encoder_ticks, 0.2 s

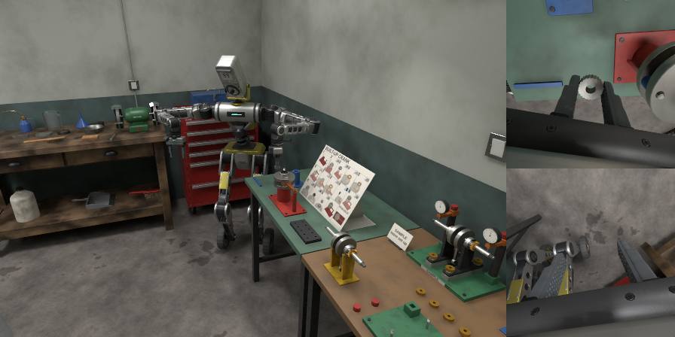R joints 63 80 -63 127 -93 92 -134, 329 -320 132, 0 0 -100, 0 -100 0, 70. L joints 74 64 -68 104 -95 99 143, 428 316 150, 0 0 -100, 97 25 0, 30. Torso joints 378. Base. Camera 2115 587 850, -90 -22 -39, -23 97 -2
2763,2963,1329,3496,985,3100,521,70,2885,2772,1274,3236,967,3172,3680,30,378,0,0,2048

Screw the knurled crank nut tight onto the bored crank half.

2761,2963,1328,3496,983,3098,520,70,2944,2731,1267,3127,973,3208,3711,14,379,0,0,2048
